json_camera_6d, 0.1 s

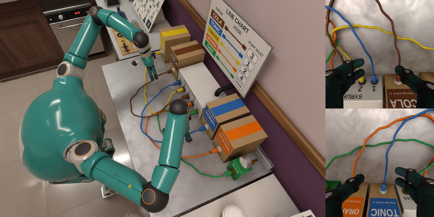R 91 110 925, 15 46 87, -49 -73 47, 59, tips 0 -39 145, 12 38 147, -12 38 147. L -58 -197 1129, 18 50 85, -28 -80 53, 59, tips 0 39 146, 12 -38 147, -12 -37 147. Base. Camera 995, 0 -55 -83
{"right": {"position": [0.091, 0.110, 0.925], "rotation": [-0.857, 0.500, -0.124, -0.494, -0.731, 0.471], "gripper": 0.059, "thumb": [0.000, -0.039, 0.145], "index": [0.012, 0.038, 0.147], "middle": [-0.012, 0.038, 0.147]}, "left": {"position": [-0.058, -0.197, 1.129], "rotation": [-0.944, 0.330, 0.003, -0.278, -0.799, 0.533], "gripper": 0.059, "thumb": [0.000, 0.039, 0.146], "index": [0.012, -0.038, 0.147], "middle": [-0.012, -0.037, 0.147]}, "base": [0.000, 0.000, 0.000]}

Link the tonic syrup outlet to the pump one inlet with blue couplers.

{"done": true}
